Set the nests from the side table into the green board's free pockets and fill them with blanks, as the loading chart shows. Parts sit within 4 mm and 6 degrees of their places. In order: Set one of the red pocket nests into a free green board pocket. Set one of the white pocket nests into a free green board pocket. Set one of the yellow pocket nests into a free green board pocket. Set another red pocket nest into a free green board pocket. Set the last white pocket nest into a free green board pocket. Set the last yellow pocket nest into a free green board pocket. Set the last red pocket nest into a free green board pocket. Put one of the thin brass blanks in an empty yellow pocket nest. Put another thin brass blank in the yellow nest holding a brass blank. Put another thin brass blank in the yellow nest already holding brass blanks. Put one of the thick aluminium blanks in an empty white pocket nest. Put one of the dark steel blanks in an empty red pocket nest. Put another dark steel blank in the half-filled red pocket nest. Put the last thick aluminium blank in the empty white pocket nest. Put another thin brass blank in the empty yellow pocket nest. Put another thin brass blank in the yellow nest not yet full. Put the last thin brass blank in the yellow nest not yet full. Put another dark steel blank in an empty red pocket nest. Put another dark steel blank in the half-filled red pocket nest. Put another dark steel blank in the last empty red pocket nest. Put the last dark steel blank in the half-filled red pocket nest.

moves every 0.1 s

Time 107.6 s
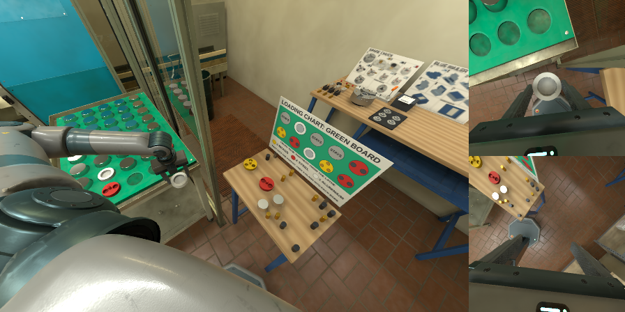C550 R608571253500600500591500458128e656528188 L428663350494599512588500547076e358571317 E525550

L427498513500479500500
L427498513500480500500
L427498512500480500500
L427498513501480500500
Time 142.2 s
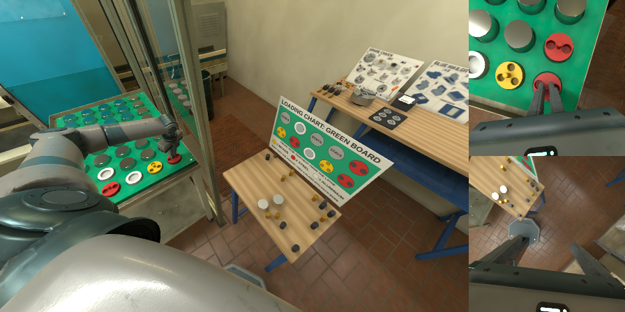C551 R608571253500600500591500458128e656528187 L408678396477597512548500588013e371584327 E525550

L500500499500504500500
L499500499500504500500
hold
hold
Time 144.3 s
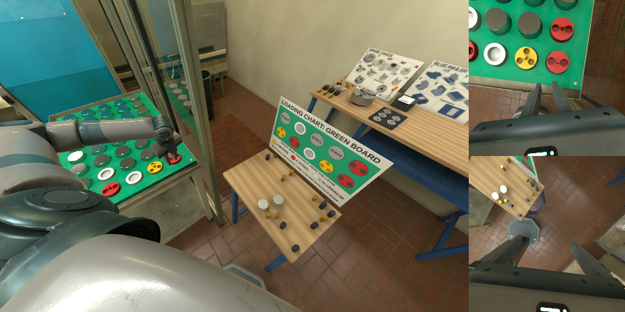C551 R608571253500600500591500458128e656528188 L416664376481597515561499580029e361573321 E525550

L539499434497515497500
L546500439497516497500
L553500444497516497500
L560500453497516497500e524530517
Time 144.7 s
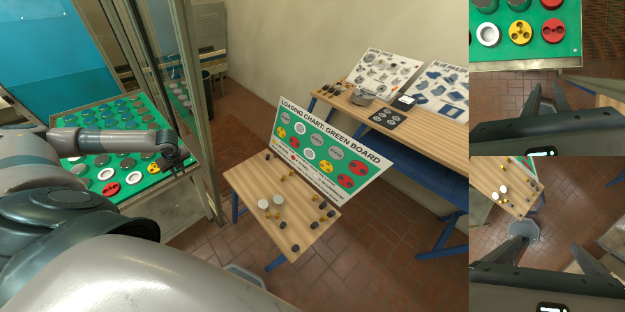C550 R608571253500600500591500458128e656528188 L432664355487598515575499566029e361575320 E525550

L565500461496516498500
L569499470496517498500
L573499477496517498500
L574499481497517498500
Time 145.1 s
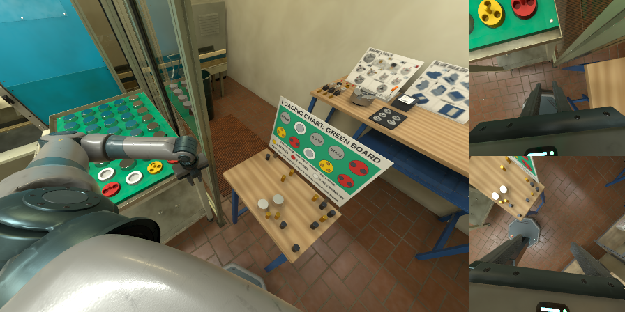C551 R608571253500600500591500458128e656528188 L454664345492599513586500551029e373588328 E525550

L575499483497517498500
L574499482497517498500e566535529
L574499480496517498500e569530527
L573499478496517499500
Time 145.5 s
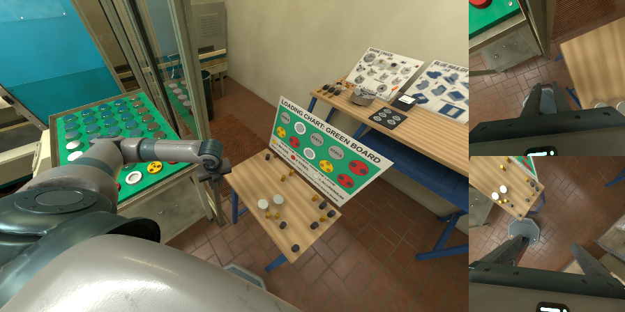C551 R608571253500600500591500458128e656528188 L478664340496599510594500534029e393600337 E525550

L572499475496517499500
L571499473496518499500e574521517
L571499472497517498500e574508520
L570499471497517499500e575502519
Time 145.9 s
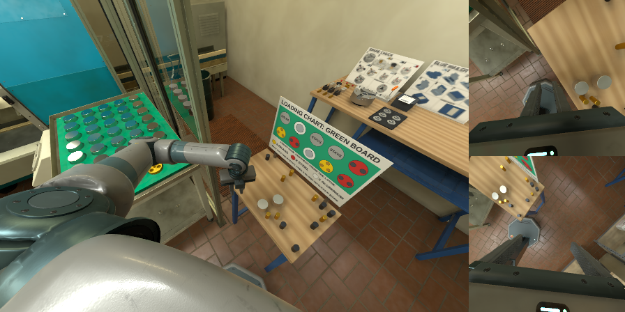C551 R607571253500600500591500458128e656528187 L498664332498600507598500517029e417608343 E525550

L569498471497516499500e576500515
L569498470496516499500e576494513
L568499470496515499500e576493508
L567500470497514499500e574495502
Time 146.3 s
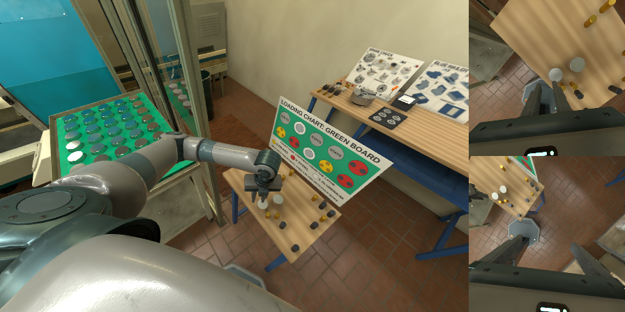C551 R607571253500600500591500458128e655528187 L524664322500600503600500498029e442606348 E525550

L564503471497513500500e570500495
L555507474498510500500e559504490
L544512479498507499500e546506488
L529514486499504499500
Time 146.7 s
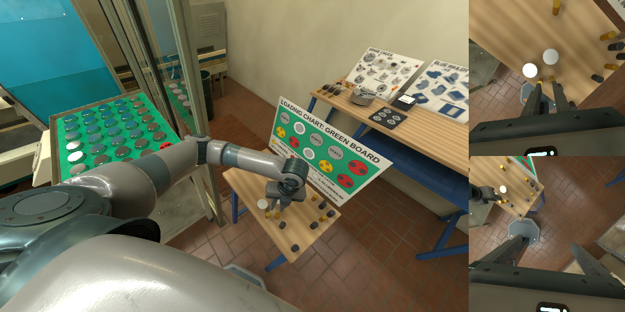C550 R607571253500600500591500458128e655528188 L541667314499600500599501487029e462607346 E525550

L516514492
hold
L501505499
hold
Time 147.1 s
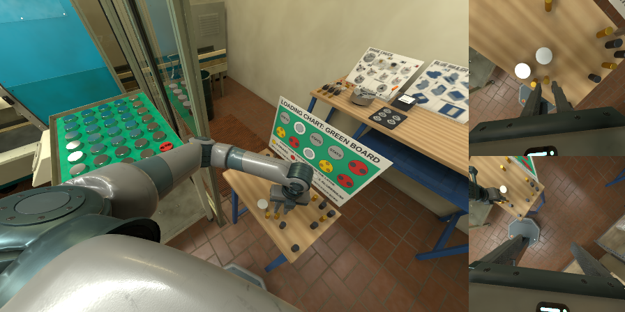C551 R607571253500600500591500458128e655528188 L544670313500600500599500486029e466609344 E525550

hold
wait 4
L498499500
hold
L498499500
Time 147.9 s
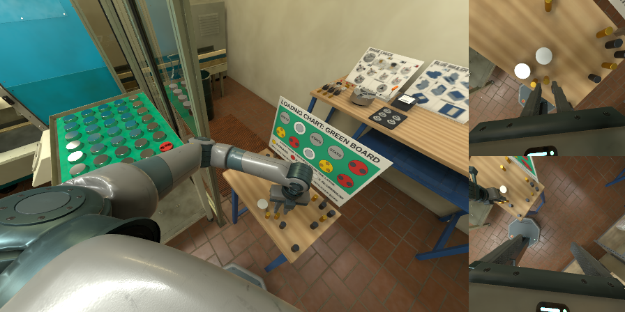C551 R607571253500600500591500458128e655528188 L544670313500600500599500486029e465609344 E525550

L498499500
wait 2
L498505500
L498511500
L498519500
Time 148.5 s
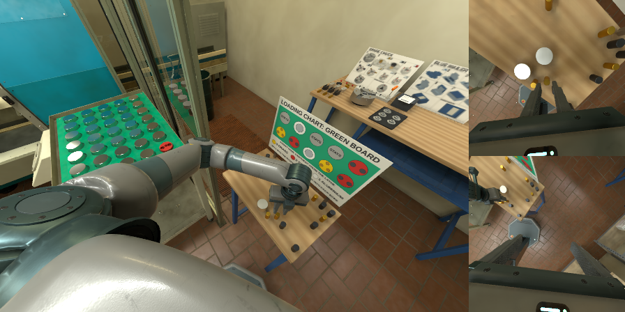C551 R607571253500600500591500458128e655528188 L544672313500600500599500486029e465609344 E525550

L499524500
L499527500
L499526500
L499521500
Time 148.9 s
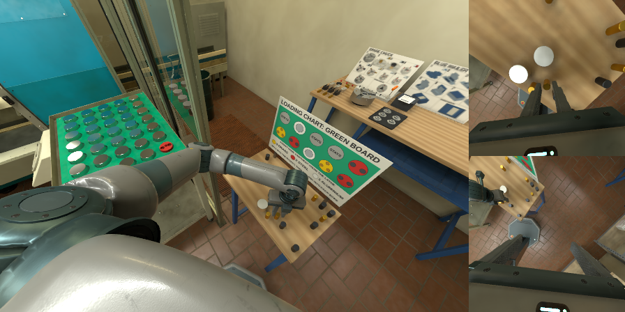C551 R607571253500600500591500458128e655528188 L544681314500600500599500486029e464613341 E525550

L498516500
L498511499
L498507499
hold
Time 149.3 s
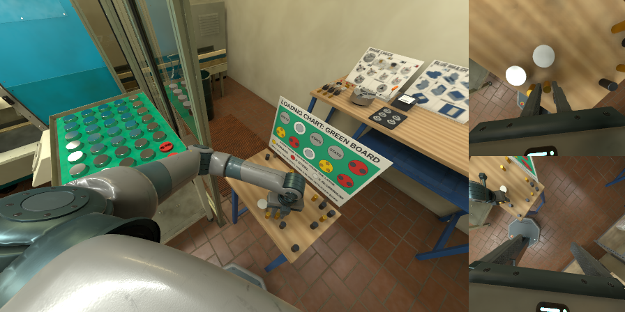C551 R607571253500600500591500458128e655528188 L544684314500600500599500486029e463615340 E525550

hold
hold
L499499500500500500471
hold
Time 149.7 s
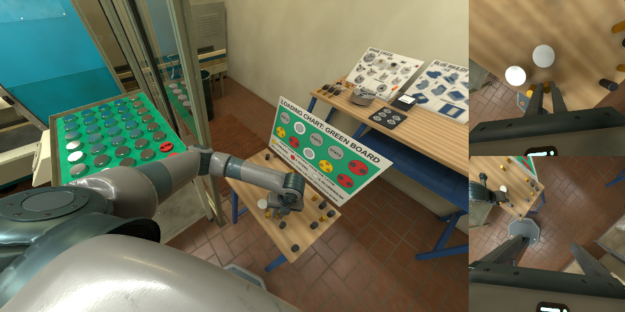C551 R607571253500600500591500458128e655528188 L544685314500600500599500486019e463615340 E525550

hold
hold
L499497499
L499493499
L499485499
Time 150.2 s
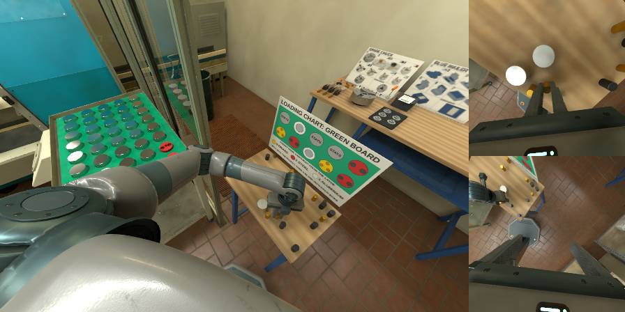C551 R607571253500600500591500458128e655528188 L544684314500600500599500486019e463615340 E525550

L499476499
L498470500e504486509
L499466499e505484510
L498469500
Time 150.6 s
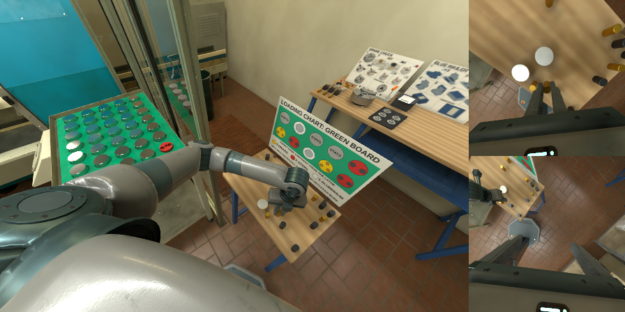C551 R607571253500600500591500458128e655528188 L544675314500600500599500486019e464612342 E525550

L499474499
L498483499
hold
L499495500
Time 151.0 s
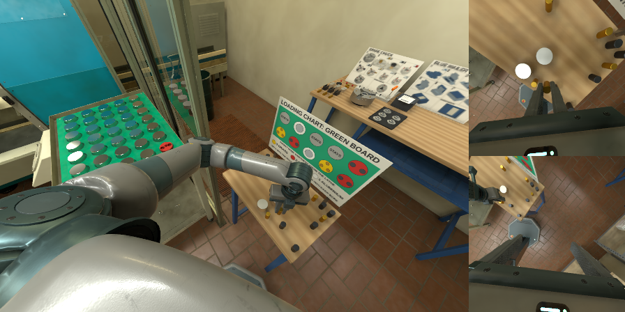C551 R607571253500600500591500458128e655528188 L544670313500600500599500486019e465609344 E525550

hold
hold
hold
L498494500
L495489500
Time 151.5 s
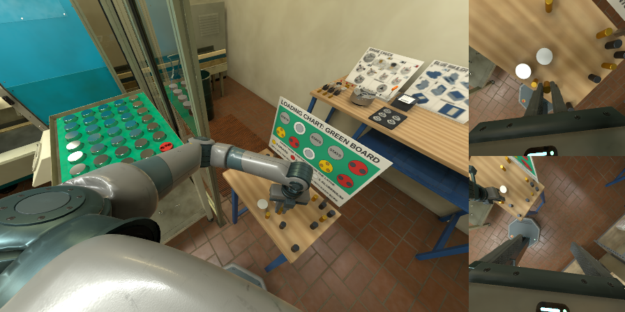C551 R607571253500600500591500458128e655528188 L544669314500600500599500486019e465609344 E525550

L487482503
L476479507500498500500
L461480513500495500500
L448485519500491500500
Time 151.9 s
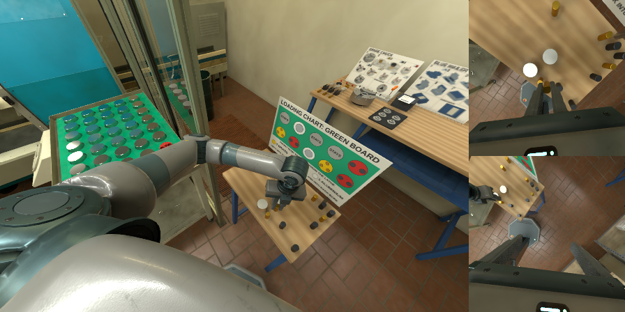C550 R607571253500600500591500458128e655528188 L540664315500600500599500487019e460606347 E525550

L437491523500488500500e436492511
L431496524500487500500
L429498524500486500500
L428499524500485501500
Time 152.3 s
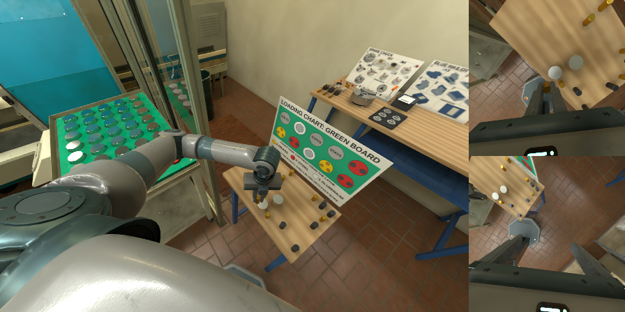C551 R607571253500600500591500458128e656528187 L518661323501600500600499501019e438604349 E525550

L428499523500484501500
L428499523500483500500
L427499522500483500500e420479486
L426499522500483500500e421473483
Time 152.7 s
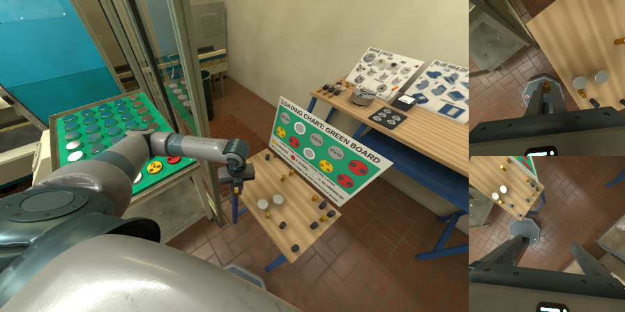C551 R607571253500600500591501458128e656528187 L495661331501600500598499520019e412600346 E525550

L426499520500483500500
L426499518500483500500
L426499515500482501500
L425499514500482501500
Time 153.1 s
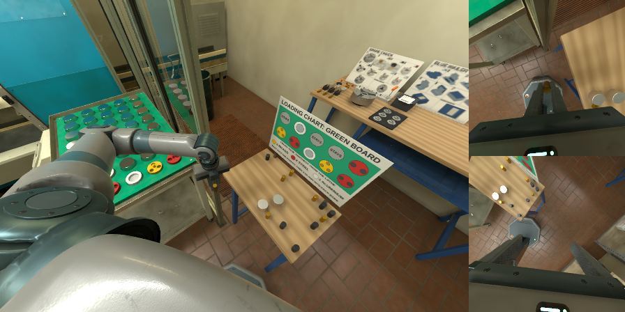C551 R607571253500600500591500458128e656528187 L472661337501600500592499538019e387590338 E525550

L425499512500481501500
L425499511500481500500
L425499509500481500500
L424499506500482500500
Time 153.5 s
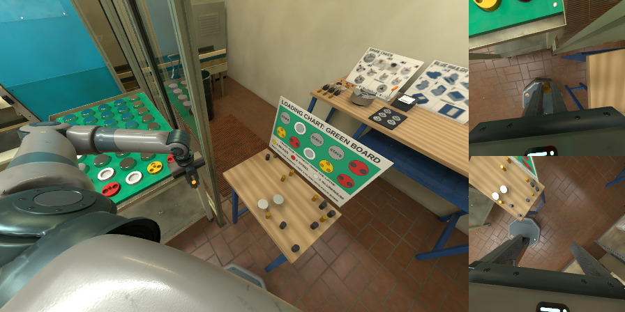C551 R608571253500600500591500458128e656528187 L448662341500600500582500557019e366577326 E525550

L424499503500482500500
L424498501501482500500
L425498498500481500500
L425498496500481501500
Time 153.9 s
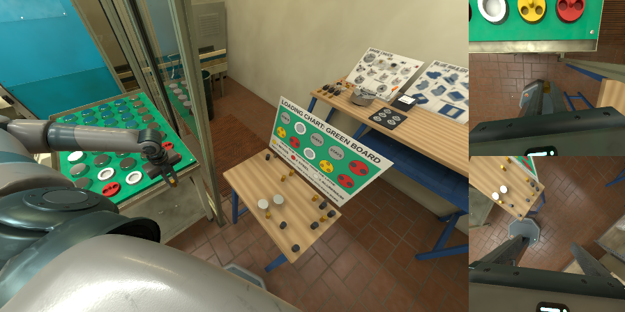C551 R608571253500600500591500458128e656528188 L424662342501600500569500572019e352559312 E525550

L425499494500481501500
L425499493500482500500
L424499492500482500500e486454464
L424498491500482500500e490458467
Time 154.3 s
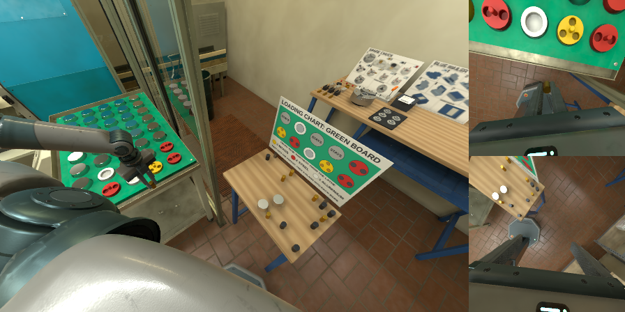C550 R608571253500600500591500458128e656528188 L400662340500600500553500585019e346542300 E525550

L425498490501482500500
L425498488500482501500
L425499488500483501500
L426499488500483501500
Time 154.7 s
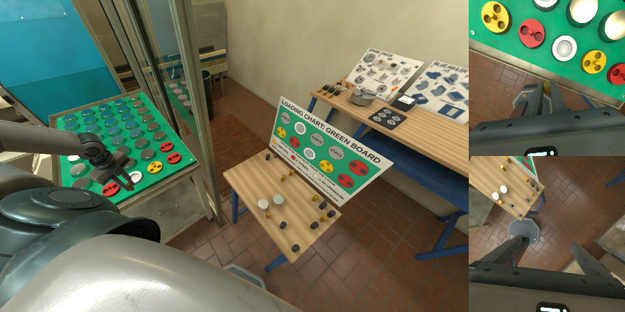C550 R608571253500600500591500458128e656528188 L376662337500600500535500594019e345530291 E525550

L425499488500484501500
L425498487501484500500
L425498486501485500500e497492483
L426499487501486501500e496497483
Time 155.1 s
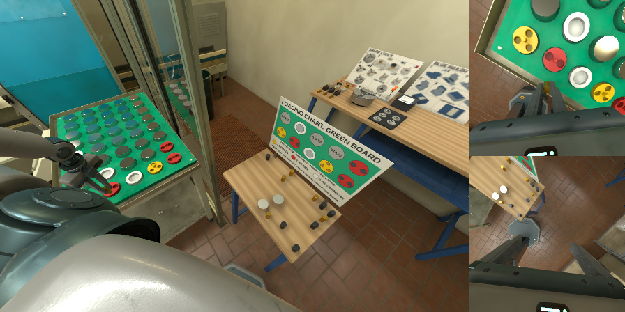C550 R608571253500600500591500458128e656528188 L352662334501600500517500598019e344525286 E525550

L430503487500487501500
L436507488500489501500
L449514490500492501500
L463520493
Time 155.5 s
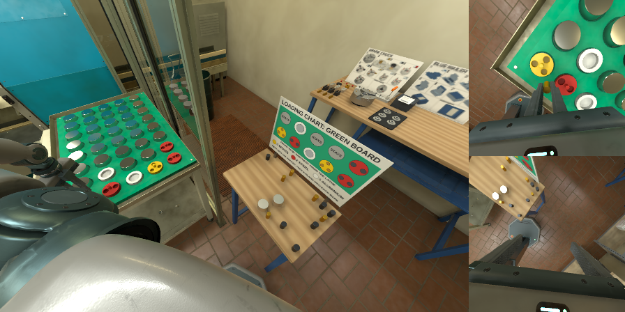C550 R608571253500600500591500458128e657528188 L331664330501600500504500600019e343528282 E525550

L479521496
L490518498
L496510498
L499504498500500500500
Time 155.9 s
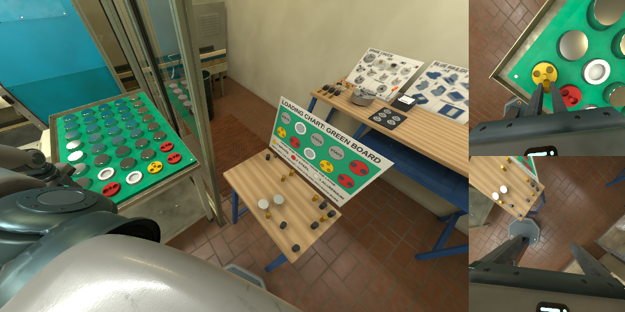C550 R608571254500600500591500458128e657528188 L326670330500600500503500600019e342533285 E525550

L500500498
hold
hold
hold
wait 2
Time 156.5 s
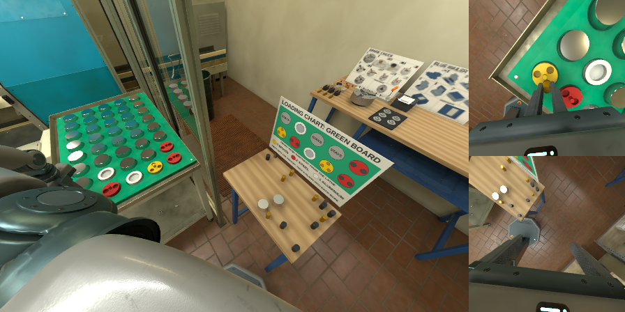C550 R608571253500600500591500458128e657528188 L326671329500600500503500600019e342533285 E525550

L502498498
L503498498
hold
hold
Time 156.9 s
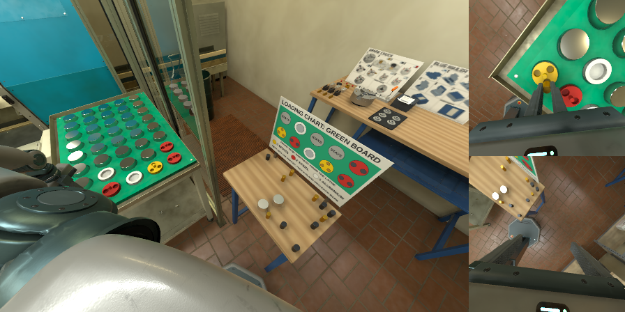C550 R608571253500600500591500458128e657528188 L326671329500600500503500600019e342533285 E525550

hold
L500501499
L500504499
L500506499
L500507499
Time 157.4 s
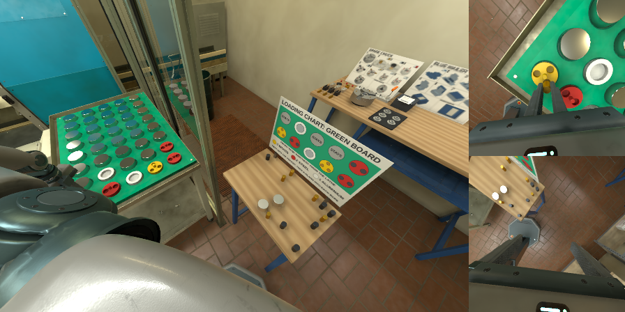C550 R608571253500600500591500458128e657528188 L326672329500600500503500600019e342534286 E525550

L500506499
L500505499
L501504499
L501504499
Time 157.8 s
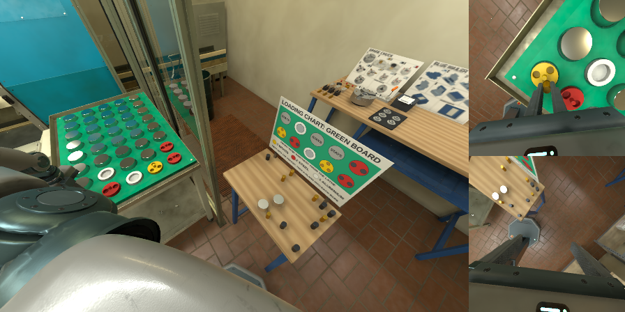C550 R608571253500600500591500458128e657528188 L326674329500600500503500600019e342535287 E525550

L501505499
L500506499
L500506499
L500507499
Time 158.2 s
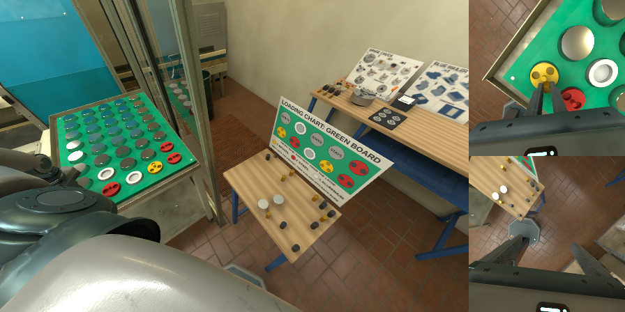C550 R608571253500600500591500458128e657528188 L326677330500600500503500600019e343537288 E525550

L500506498
L501506498
hold
hold
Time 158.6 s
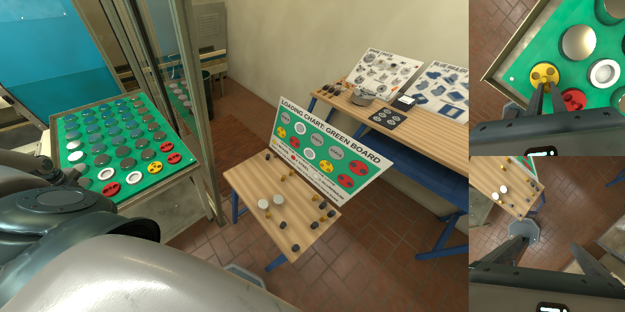C550 R608571253500600500591500458128e656528188 L326678330500600500503500600019e342538289 E525550

hold
hold
L501502499500500499514
L501502499500500499509
hold
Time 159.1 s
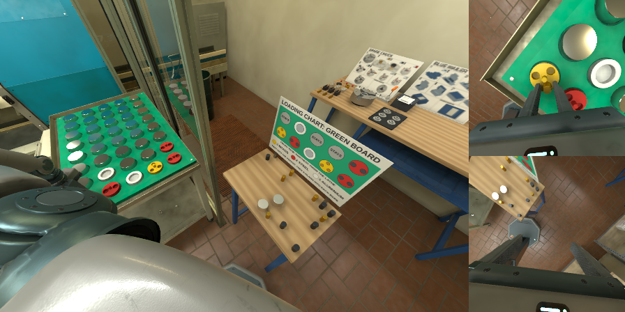C550 R608571253500600500591500458128e656528188 L326679329500600500503500600033e343539289 E525550

L500499499500500500500
hold
L500494498
L500488499
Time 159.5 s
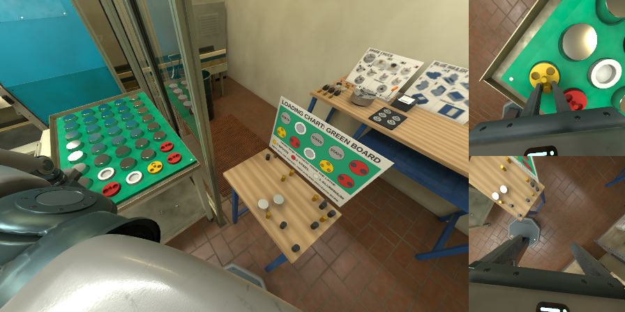C550 R608571253500600500591500458128e657528188 L326679329500600500503500600028e343539289 E525550

L500478499
L503469499
L511467500
L521468502500501500500
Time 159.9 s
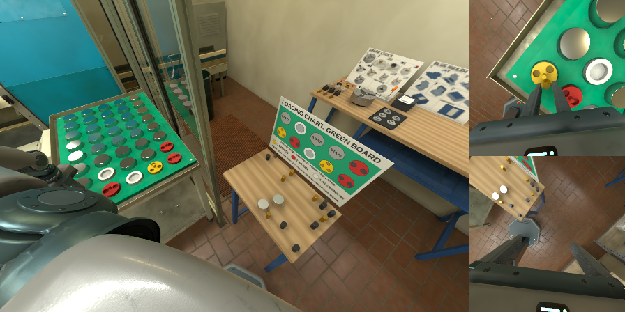C550 R608571253500600500591500458128e657528188 L327672330500600500503500600028e343533285 E525550

L537475505500505500500
L552482507500509500500e503484499
L563490509500512500500e504490506
L570495510500514500506e503497509
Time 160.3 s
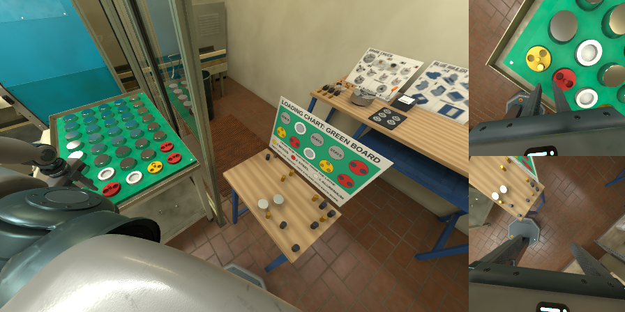C550 R608571254500600500591500458128e657528188 L341665332500600500510500599028e343527285 E525550

L573497509500515500500e503503513
L574498510500516499500e503508516
L574498510500516499500e502514516
L574499510501517499500
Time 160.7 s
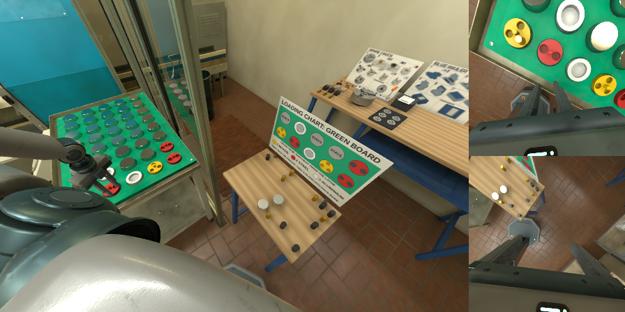C550 R608571253500600500591500458128e656528188 L364664335500600500527500596034e344528289 E525550

L574499509501517500500
L574499509501518500500
L574499508500518500500
L574499508500518500500
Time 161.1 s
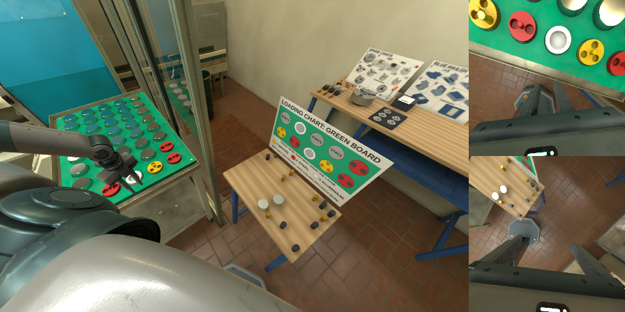C550 R608571253500600500591500458128e656528188 L388664339500600500546500589034e345537296 E525550

L574499507500518500500
L574498507500519499500
L574498505500519499500
L574498504500520500500
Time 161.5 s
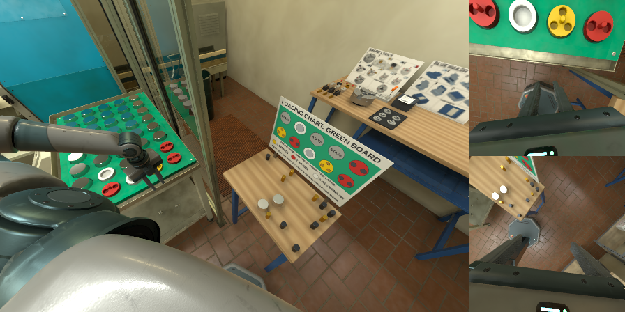C550 R608571253500600500591500458128e656528188 L409664341500600500561500579034e349552306 E525550

L575499502501519500500
L575499501501520500500
L575499498500519500500e541554543
L575499496500520500500e546551543
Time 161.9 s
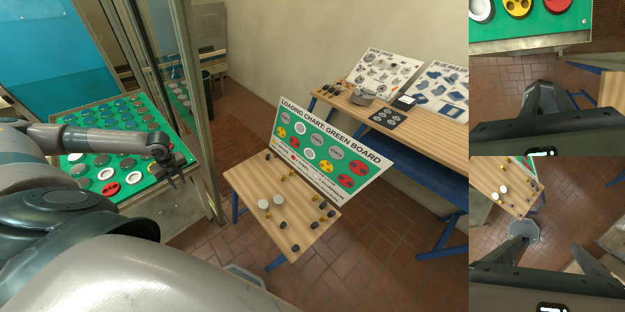C550 R608571253500600500591500458128e656528188 L436664342500600500579500562034e359570319 E525550

L574499493500519500500e552549542
L574499490501519500500e557546541
L573499487501519500500
L573498485500519500500
